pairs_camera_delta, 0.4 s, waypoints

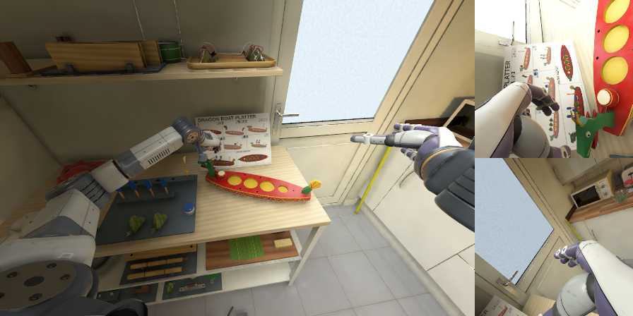R 299 -50 362, -29 -29 91, 95 -20 24, 96, tips 15 -12 123, 21 106 124, 4 106 125, -13 107 122, -28 104 102. L -131 -27 780, -28 44 85, -84 32 -44, 54, tips 14 -12 124, 24 -81 126, 6 -82 126, -10 -40 66, -22 -40 59. Base. Head 24 38. Camera 672, 0 -79 -62

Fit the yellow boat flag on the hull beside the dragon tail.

R: position x=+0 y=+0 z=+0 | L: position x=-84 y=-1 z=+5 rotation rx=+0.0 ry=+13.5 rz=+10.4 grip=-1 thumb thumb_x=+0 thumb_y=+0 thumb_z=+0 index index_x=+0 index_y=+0 index_z=+0 middle middle_x=+0 middle_y=-1 middle_z=+0 ring ring_x=+0 ring_y=+0 ring_z=+0 little little_x=+0 little_y=+0 little_z=+0 | base forward=+0 left=+0 turn_left=+0.0
